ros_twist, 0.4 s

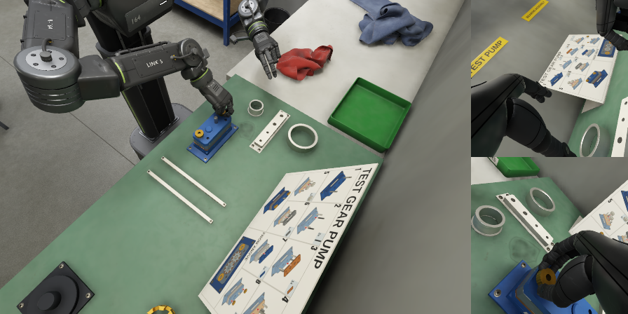R 476 -88 92, 1 1 -100, 99 15 1, 16, tips 9 25 104, 21 50 105, 5 56 105, -9 36 47, -18 35 43. L 540 72 165, 67 -20 -72, -47 64 -61, 80, tips 13 7 104, 20 -85 106, 5 -86 105, -9 -34 55, -19 -34 49. Base. Camera 779 -466 690, -25 40 -88, 80 59 4

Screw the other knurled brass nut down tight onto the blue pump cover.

right_twist: {linear: {x: 0.000, y: 0.000, z: 0.000}, angular: {x: 0.00, y: 0.00, z: 0.00}}
right_gripper: {position: 0.018}
right_thumb: {thumb_x: -0.038, thumb_y: -0.069, thumb_z: 0.028}
right_index: {index_x: 0.008, index_y: 0.025, index_z: 0.008}
right_middle: {middle_x: 0.001, middle_y: 0.040, middle_z: 0.016}
right_ring: {ring_x: 0.000, ring_y: 0.000, ring_z: 0.000}
right_little: {little_x: 0.000, little_y: 0.000, little_z: 0.000}
left_twist: {linear: {x: 0.000, y: 0.000, z: 0.000}, angular: {x: 0.00, y: 0.00, z: 0.00}}
left_gripper: {position: 0.079}
left_thumb: {thumb_x: 0.000, thumb_y: 0.000, thumb_z: 0.000}
left_index: {index_x: 0.000, index_y: 0.000, index_z: 0.000}
left_middle: {middle_x: 0.000, middle_y: 0.000, middle_z: 0.000}
left_ring: {ring_x: 0.000, ring_y: 0.000, ring_z: 0.000}
left_little: {little_x: 0.000, little_y: 0.000, little_z: 0.000}
cmd_vel: {linear: {x: 0.000, y: 0.000}, angular: {z: 0.000}}
